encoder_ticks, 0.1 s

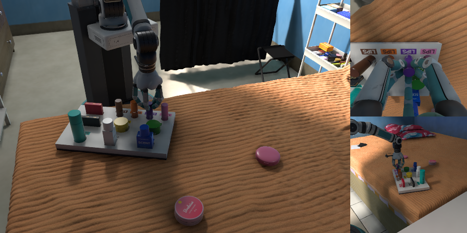R joints 18 45 73 0 61 -9, 681 -205 740, 0 0 -100, 99 -17 0, 23, tips 0 -19 145, 19 -5 146, 12 16 146, -12 15 146, -18 -6 146. Torso joints 464. Base. Camera 1506 -735 1398, -63 50 -59, 62 79 1
2256,2563,2882,2047,2746,1949,23,0,-19,145,19,-5,146,12,16,146,-12,15,146,-18,-6,146,464,0,0,2048

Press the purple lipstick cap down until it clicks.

2256,2564,2882,2047,2745,1949,22,0,-19,144,19,-5,145,11,16,145,-12,15,145,-18,-6,145,464,0,0,2048
